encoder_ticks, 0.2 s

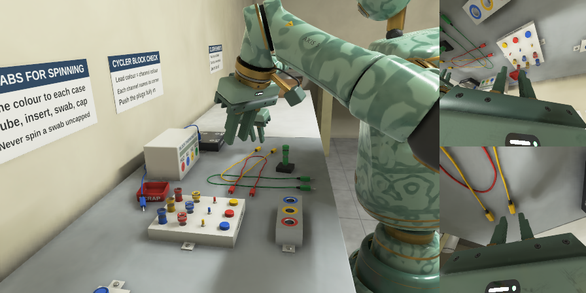R joints 111 22 -110 96 -121 114 -40, 485 -153 49, -10 -33 -94, 96 -28 0, 25. L joints 142 90 -104 125 139 -107 37, 412 366 220, 33 -23 -92, 57 82 0, 25. Torso joints 255. Base. Camera 246 925 397, 32 -89 -32, -94 -32 -5
3316,2302,792,3140,675,3344,1589,25,3666,3069,864,3466,3627,832,2470,25,255,0,0,2048

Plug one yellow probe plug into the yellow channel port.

3291,2303,790,3140,661,3320,1608,25,3666,3069,864,3466,3627,832,2470,25,255,0,0,2048
